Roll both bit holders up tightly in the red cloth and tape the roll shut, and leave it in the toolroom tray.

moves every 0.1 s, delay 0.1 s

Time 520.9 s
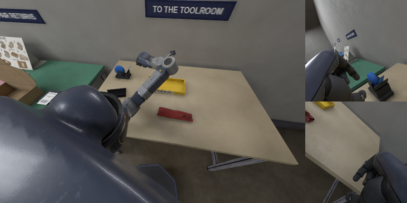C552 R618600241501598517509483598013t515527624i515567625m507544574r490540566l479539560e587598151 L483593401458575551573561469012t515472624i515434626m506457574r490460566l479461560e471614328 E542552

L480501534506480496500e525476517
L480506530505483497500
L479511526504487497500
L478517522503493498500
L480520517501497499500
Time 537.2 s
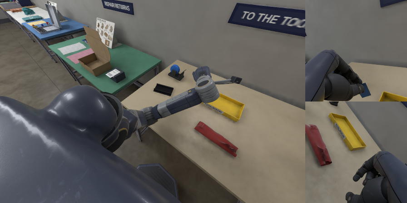C552 R618600241501598517509482598013t515527624i515567625m507544574r490540566l479539560e587598151 L576594363546576546510547412000t515460626i516447626m506457572r490460565l479461558e494619316 E542552

L503499497500501500500 B500500505
L502500498
B500500502
L499499500
hold
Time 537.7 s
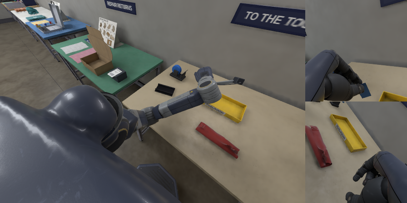C552 R618600241501598517509483598013t515527624i515567625m507544574r490540566l479539560e587598151 L577594362546576546509547412000t515460626i516447626m506457572r490460565l479461558e495619316 E542552

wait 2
E490500
E467500
E434500
E401500
E378500
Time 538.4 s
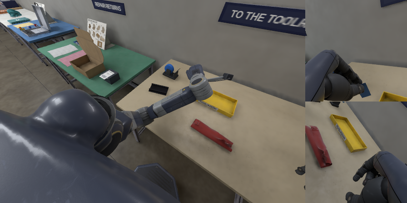C552 R616600254499598518498482598013t515527624i515567625m507544574r490540566l479539560e595598162 L561594370540576551519547414000t515460626i516447626m506457572r490460565l479461558e485619315 E535552

E370500
E377500
E399500
E434500
hold
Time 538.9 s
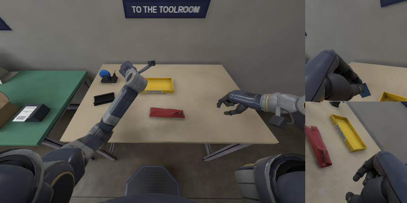C552 R578600319489598513439482577013t515527624i515567625m507544574r490540566l479539560e618598233 L465594378501576565567547443000t515460626i516447626m506457572r490460565l479461558e437619288 E498552

hold
hold
hold
hold
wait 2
Le493496503
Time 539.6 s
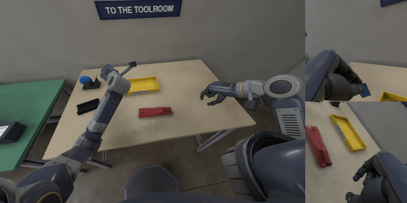C552 R567600327487598512430482569013t515527624i515567625m507544574r490540566l479539560e617598246 L448594373494576565574547452000t515460626i516447626m506457572r490460565l479461558e431619280 E491552

Le483490506
L499499499e477485507
Le476482508
Le476480508
Le477479508
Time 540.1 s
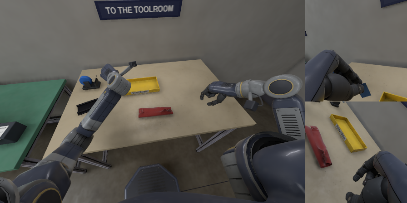C552 R567600327487598512430482569013t515527624i515567625m507544574r490540566l479539560e617598246 L448594373494576565574547452000t515460626i516447626m506457572r490460565l479461558e422613283 E491552

Le480480507
hold
hold
hold
L503501496500501500500
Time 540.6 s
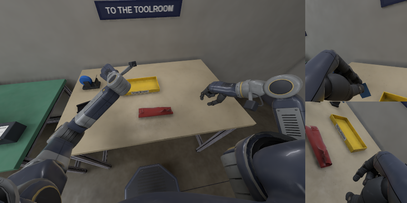C552 R567600327487598512430482569013t515527624i515567625m507544574r490540566l479539560e617598246 L448594373494576565574547452000t515460626i516447626m506457572r490460565l479461558e415606285 E491552

L517506486501507501500e499506493
L533510476503513503500e498512488
L540512471503516504500e500515486
L542513470503516504500e501514486
L542514471503516503500e501512486
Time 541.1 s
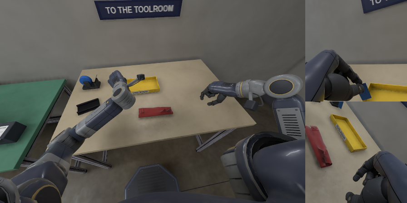C552 R567599327487598512430482569013t515527624i515567625m507544574r490540566l479539560e617598246 L463599363503574568561552440000t515460626i516447626m506457572r490460565l479461558e414610281 E491552

L541514471503517503500e501511487
L541513471502517503500e501510490
L541513472502516503500e503508492
L539514473503515503500e504506494
L537515474502513503500e505505496
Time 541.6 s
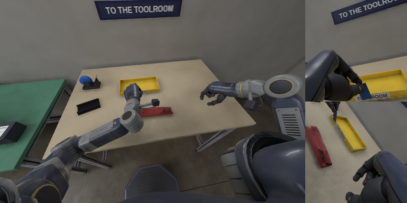C552 R567600327487598512430483569013t515527624i515567625m507544574r490540566l479539560e617598246 L486606348519571568537559428000t515460626i516447626m506457572r490460565l479461558e416616275 E491552

L533517477501510502500e508505498
L530517479501507501500e510506499
L527518481501505501500
L523517483501504501500
L513511490
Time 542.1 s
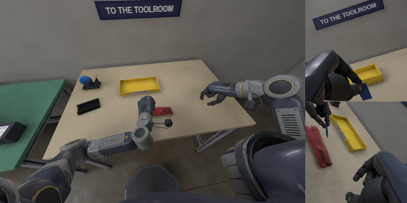C552 R567600327487598512430482569013t515527624i515567625m507544574r490540566l479539560e616598246 L505617335527570566523562425000t515460626i516447626m506457572r490460565l479461558e422620273 E491552

L504503496
hold
hold
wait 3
L498500499
hold
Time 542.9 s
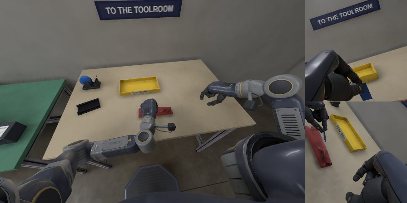C552 R567600327487598512430482569013t515527624i515567625m507544574r490540566l479539560e616598246 L506618335527570566523562425000t515460626i516447626m506457572r490460565l479461558e423621273 E491552

hold
L499499499
hold
L499503501
L498511504500498500500
L497516504
L498515502500498500500e499501498
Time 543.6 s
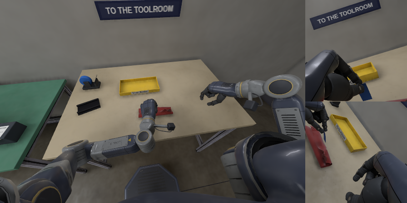C552 R567600327487598512430482569013t515527624i515567625m507544574r490540566l479539560e616598246 L506620336527570566524562425000t515460626i516447626m506457572r490460565l479461558e422621273 E491552

L498512499
L499509495
L500507492
L500507491
L500508491
